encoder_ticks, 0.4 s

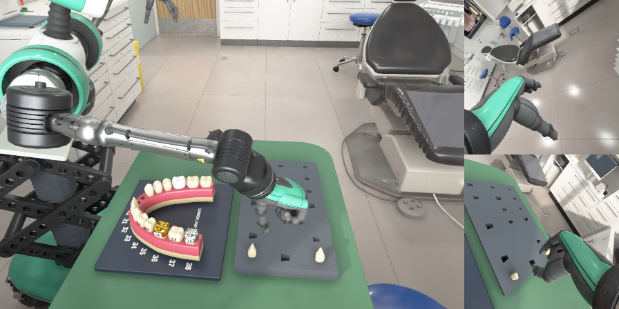R joints -14 106 18 60 135 -57 -47, 553 -617 111, -1 0 -100, 97 24 -1, 16, tips 15 25 125, 15 69 126, 6 43 74, -10 40 66, -21 39 59. L joints 8 76 60 118 87 -105 16, 408 435 278, 0 0 -100, -100 0 0, 96, tips 15 12 123, 21 -106 124, 4 -106 125, -13 -107 122, -28 -104 102. Torso joints 114. Base. Camera 366 -1063 584, 18 82 -55, 97 -22 -1
1890,3257,2255,2732,3584,1397,1517,16,15,25,125,15,69,126,6,43,74,-10,40,66,-21,39,59,2145,2907,2726,3394,3036,852,2234,96,15,12,123,21,-106,124,4,-106,125,-13,-107,122,-28,-104,102,114,0,0,2048

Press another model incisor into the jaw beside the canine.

1698,3385,2284,2626,3661,1531,1701,16,15,25,125,15,69,126,6,43,74,-10,40,65,-21,39,59,2145,2908,2726,3394,3037,852,2234,96,15,12,123,21,-106,124,4,-106,125,-13,-107,122,-28,-104,102,114,0,0,2048
